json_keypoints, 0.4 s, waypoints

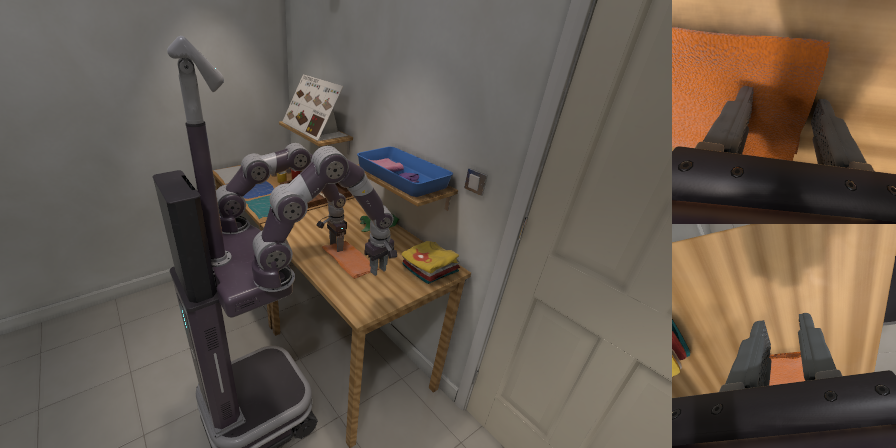R 433 -260 138, 7 4 -100, -100 0 -7, 30. L 490 98 17, -2 -7 -100, 10 99 -7, 58. Base. Camera -300 -1074 951, 48 72 -50, 84 -55 2
{"right": {"points": [424.3, -264.2, 257.3, 457.7, -259.9, 139.5, 408.1, -260.0, 135.9]}, "left": {"points": [491.9, 106.6, 137.1, 493.6, 137.1, 14.7, 485.7, 59.9, 20.1]}, "base": [0.0, 0.0, 0.000]}

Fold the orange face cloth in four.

{"right": {"points": [424.4, -264.3, 257.2, 457.8, -259.9, 139.4, 408.2, -260.0, 135.8]}, "left": {"points": [491.5, 106.0, 132.5, 493.1, 136.6, 10.1, 485.1, 59.3, 15.5]}, "base": [0.1, 0.1, 0.000]}
